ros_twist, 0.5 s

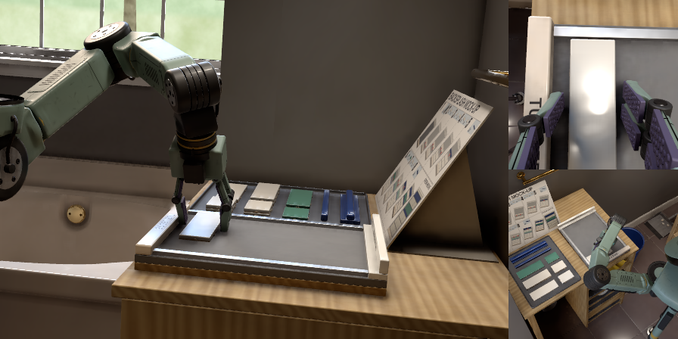R 587 -26 50, 18 37 -91, 94 -35 5, 61. Base. Camera 378 -1171 360, 24 95 -19, 97 -23 7

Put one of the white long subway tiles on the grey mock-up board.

twist: {linear: {x: 0.006, y: 0.009, z: 0.015}, angular: {x: 0.10, y: 0.28, z: 0.00}}
gripper: {position: 0.061}
cmd_vel: {linear: {x: 0.000, y: 0.000}, angular: {z: 0.000}}
